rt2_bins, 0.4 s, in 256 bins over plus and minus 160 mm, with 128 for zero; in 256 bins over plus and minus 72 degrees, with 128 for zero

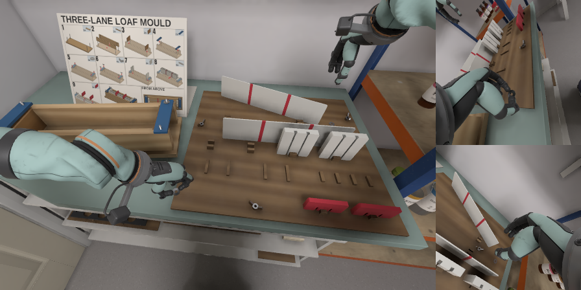R 575 -272 232, 0 0 -100, 98 -17 0, 36, tips 12 15 104, 18 64 105, 3 64 105. L 376 92 53, 0 0 -100, -51 86 0, 5, tips 15 -26 91, 16 -50 91, 5 -37 57. Base. Head 0 40. Camera 165 -4 467, 65 0 -76, 0 -100 0

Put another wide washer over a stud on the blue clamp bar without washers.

0 127 130 129 128 128 128 140 128 128 128 128 128 128 128 128 128 128 130 128 128 128 128 255 128 128 128 128 128 128 128 128 128 123 193 142 128 128
